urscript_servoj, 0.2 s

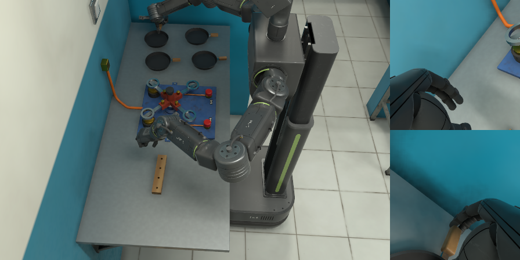R joints 82 47 -119 48 67 -70 113, 555 -561 13, 0 -5 -100, -11 -99 5, 48, tips 13 8 105, 20 69 106, 5 69 106, -8 34 54, -18 33 49. L joints 106 70 -123 119 58 -44 50, 496 263 119, 0 -1 -100, -97 26 0, 26, tips 12 -20 104, 20 -58 105, 6 -58 105, -8 -34 56, -18 -33 49. Torso joints 718. Base. Camera 278 1040 1279, 3 -59 -81, -100 -6 0
servoj([1.4255, 0.8194, -2.0723, 0.8458, 1.1748, -1.2193, 1.9653]) # right
rq_move(103) # right
set_thumb([0.013, 0.008, 0.105]) # right
set_index([0.020, 0.069, 0.106]) # right
set_middle([0.005, 0.069, 0.106]) # right
set_ring([-0.008, 0.034, 0.054]) # right
set_little([-0.018, 0.033, 0.049]) # right
servoj([1.8555, 1.2153, -2.1419, 2.0832, 1.0068, -0.7600, 0.8667]) # left
rq_move(174) # left
set_thumb([0.012, -0.020, 0.104]) # left
set_index([0.020, -0.058, 0.105]) # left
set_middle([0.006, -0.058, 0.105]) # left
set_ring([-0.008, -0.034, 0.056]) # left
set_little([-0.018, -0.033, 0.049]) # left
set_torso([0.718])
set_base([0.000, 0.000, 0.0000])

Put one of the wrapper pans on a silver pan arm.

servoj([1.4530, 0.8319, -2.0712, 0.8755, 1.1657, -1.2428, 1.9626]) # right
rq_move(153) # right
set_thumb([0.015, 0.036, 0.099]) # right
set_index([0.019, 0.055, 0.104]) # right
set_middle([0.005, 0.055, 0.101]) # right
set_ring([-0.008, 0.034, 0.052]) # right
set_little([-0.017, 0.033, 0.047]) # right
rq_move(173) # left
set_index([0.019, -0.059, 0.105]) # left
set_base([0.000, 0.000, -0.0001])
